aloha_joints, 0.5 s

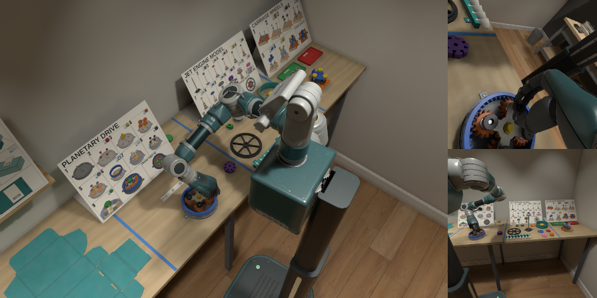R joints 73 17 -105 93 101 -95 -129, 352 -11 76, -1 -1 -100, -89 -46 1, 17, tips 14 31 124, 24 63 126, 6 63 125, -10 43 56, -22 41 51. Torso joints 829. Base. Camera -124 603 1351, 33 -52 -79, -84 -54 0
[1.268, 0.289, -1.828, 1.630, 1.763, -1.666, -2.250, 0.18, 0.014, 0.031, 0.124, 0.024, 0.063, 0.126, 0.006, 0.063, 0.125, -0.010, 0.043, 0.056, -0.022, 0.041, 0.051, 0.829, 0.000, 0.000, 0.000]

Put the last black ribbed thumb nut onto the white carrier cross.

[1.258, 0.306, -1.824, 1.628, 1.763, -1.657, -2.280, 0.02, 0.018, 0.047, 0.119, 0.022, 0.054, 0.123, 0.006, 0.056, 0.122, -0.010, 0.043, 0.055, -0.021, 0.041, 0.052, 0.829, 0.000, 0.000, 0.000]
